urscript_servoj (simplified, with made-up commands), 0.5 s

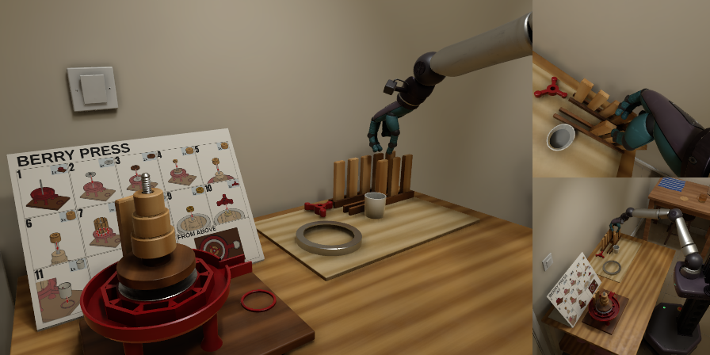R joints 65 66 51 58 -44 38 -6, 620 -435 172, 0 1 -100, 95 -31 0, 27, tips 15 26 124, 24 68 125, 7 68 125, -10 40 66, -21 39 60. Torso joints 694. Base. Camera 187 526 402, 64 -71 -29, -75 -66 -3
servoj([1.1418, 1.1452, 0.8976, 1.0197, -0.7592, 0.6575, -0.1020])
rq_move(184)
set_thumb([0.015, 0.026, 0.124])
set_index([0.024, 0.068, 0.125])
set_middle([0.007, 0.068, 0.125])
set_ring([-0.010, 0.040, 0.066])
set_little([-0.021, 0.039, 0.060])
set_torso([0.694])
set_base([0.000, 0.000, 0.0000])

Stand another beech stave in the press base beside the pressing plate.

servoj([1.1353, 1.1612, 0.8730, 1.0383, -0.7723, 0.6125, -0.0887])
set_little([-0.021, 0.039, 0.059])
